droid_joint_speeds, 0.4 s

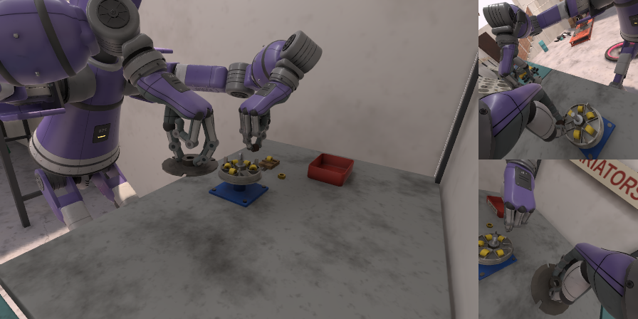R joints 135 50 -84 108 -102 73 -139, 562 -136 159, 0 0 -100, 94 34 0, 20, tips 15 28 124, 24 64 125, 6 64 125, -10 44 55. L joints 121 22 -65 60 111 -97 -67, 572 60 135, 0 1 -100, 35 94 1, 2, tips 15 -34 124, 16 -58 126, 7 -44 67, -10 -41 58. Torso joints 328. Base. Camera 863 -443 327, -51 78 -37, 83 56 4

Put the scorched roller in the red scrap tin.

[0.00, 0.01, 0.00, 0.00, 0.00, 0.00, 0.00, 0.94, 0.000, 0.000, 0.000, 0.000, 0.000, 0.000, 0.000, 0.000, 0.000, 0.000, 0.000, 0.000, 0.01, 0.65, -0.09, 0.54, -0.26, 0.64, 1.15, 1.00, 0.000, 0.000, 0.000, 0.000, 0.000, 0.000, 0.000, 0.000, -0.006, 0.000, -0.002, -0.004, 0.000, 0.000, 0.000, 0.000]
